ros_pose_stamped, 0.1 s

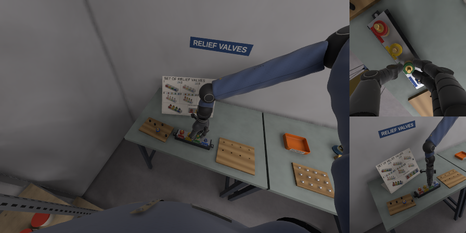R 599 -92 77, 1 1 -100, 63 -78 0, 20, tips 0 -22 176, 15 21 178, -15 22 178. Base. Camera 135 4 822, 63 8 -77, 12 -99 0
pose: {position: {x: 0.5991, y: -0.0916, z: 0.0771}, orientation: {x: -0.943, y: -0.332, z: -0.004, w: 0.003}}
gripper: {position: 0.0202}
thumb: {thumb_x: 0.0000, thumb_y: -0.0216, thumb_z: 0.1760}
index: {index_x: 0.0152, index_y: 0.0206, index_z: 0.1777}
middle: {middle_x: -0.0152, middle_y: 0.0215, middle_z: 0.1780}
base: {forward: 0.0000, left: 0.0000, turn_left: 0.000}

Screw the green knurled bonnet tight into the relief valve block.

pose: {position: {x: 0.5997, y: -0.0924, z: 0.0778}, orientation: {x: -0.992, y: -0.123, z: -0.004, w: 0.002}}
gripper: {position: 0.0046}
thumb: {thumb_x: 0.0000, thumb_y: -0.0128, thumb_z: 0.1732}
index: {index_x: 0.0152, index_y: 0.0130, index_z: 0.1759}
middle: {middle_x: -0.0152, middle_y: 0.0141, middle_z: 0.1753}
